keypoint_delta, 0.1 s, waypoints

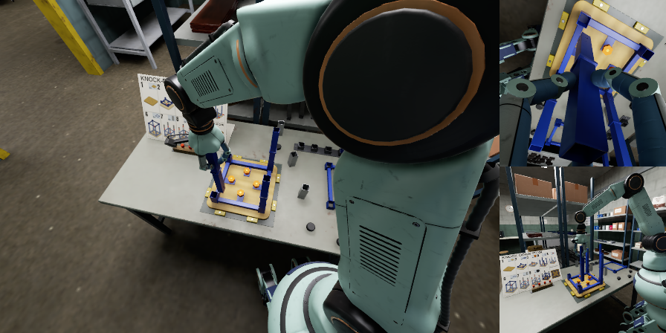R -114 478 332, 2 100 0, 30 0 95, 20, tips 0 -16 145, 17 9 146, -17 9 146. Base. Camera 783, 0 84 55, 100 0 0

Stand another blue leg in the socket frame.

R481505494507500513496500486t500510495i485493492m516494492 B501499500
